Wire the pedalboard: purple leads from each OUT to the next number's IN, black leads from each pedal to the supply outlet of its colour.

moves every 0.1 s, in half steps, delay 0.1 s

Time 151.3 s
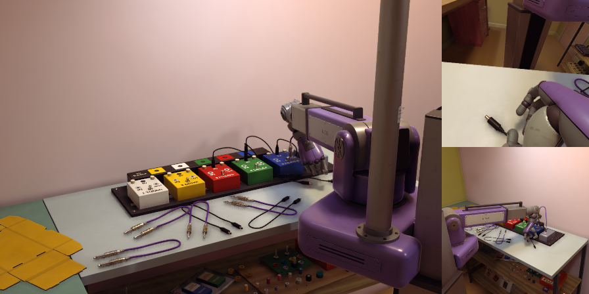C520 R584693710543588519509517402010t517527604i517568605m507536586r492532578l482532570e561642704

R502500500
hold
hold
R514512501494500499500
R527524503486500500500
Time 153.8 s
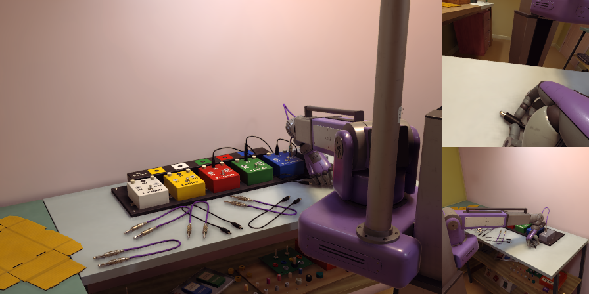C520 R590703711544589512511508401000t518535603i519558603m507534583r492530575l483531566e565652708

Rm500499496r500499496l501499496
R500500500t500504498i501495498m500499496r500499496l500499497
R500494500t501509495i502490494r500499496
R500488500502500502500t502515491i504485490m500500496r500499496l500500498
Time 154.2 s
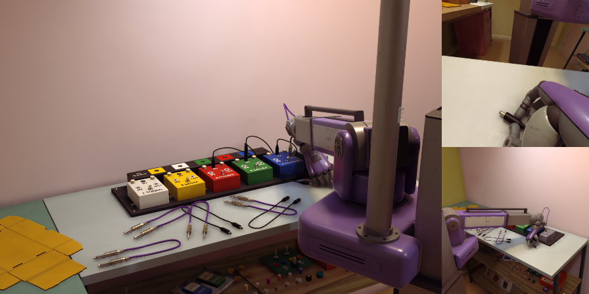C520 R590703711544589512511508401000t518536604i519558603m507533578r492529571l483531562e565652708

R500482500504500501500t502513492i503486491m500499496r500499496l501500498
R500478498506500501500t501510495i502490494m500499496r500499496l501500497
R497470496510502500500t501507497i502493496m500500496r500500496
R493462495512504500500m500500497l500501498
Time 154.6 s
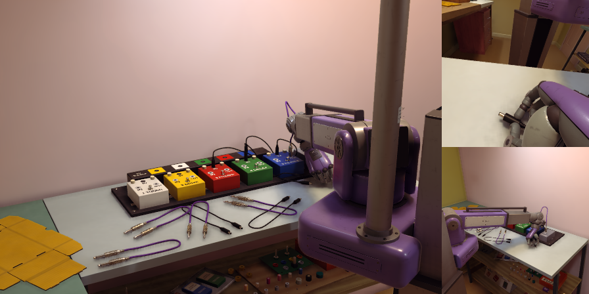C520 R590699711544589515511511401000t517537604i520557603m507532573r492528566l483530558e566647706

R482458489517508503500
R471462485519514505500i500492495m500500498r500501498
R462464480521518506500
R458466479522522508500
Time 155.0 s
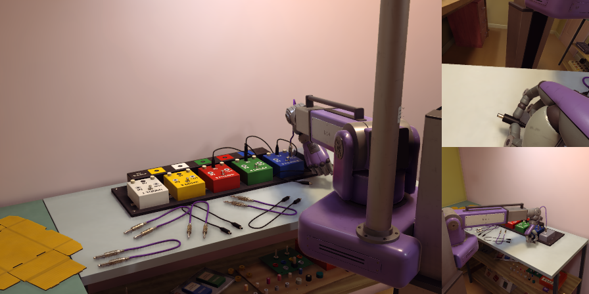C520 R586692709543588521505521402000t517537604i521557603m507532571r492528564l483531556e565640702

R455468477522524508500
R456468479520524509500t502508495i501491495
R456468479520522509500t502510494i501490494
R456468479522522508500t502508495i501491495r499500499
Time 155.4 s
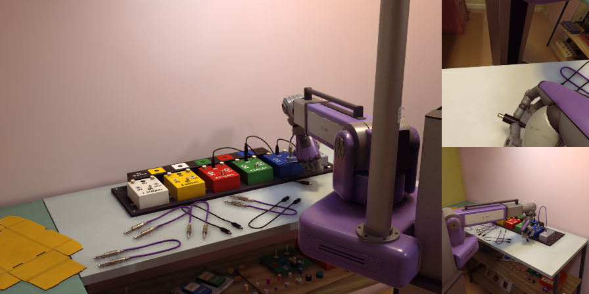C520 R576685705543586528486537408000t517537604i520557604m507532570r492529564l483531556e561629692

R458468479522522508500t502511493i501489493
R456468479522524510500t501510494i500490494
R456470479522522510500t501509495i500491494
R458472481522522508500
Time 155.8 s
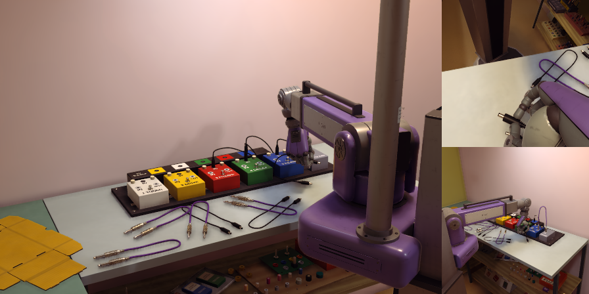C520 R567679701542584534469549418000t517537604i519557604m507532570r492529564l483531556e558622683

R459472485522520510500t502508495i502491495
R460474491522520510500
R459476495524518510500t502509495
R457476499526518510500t501508496
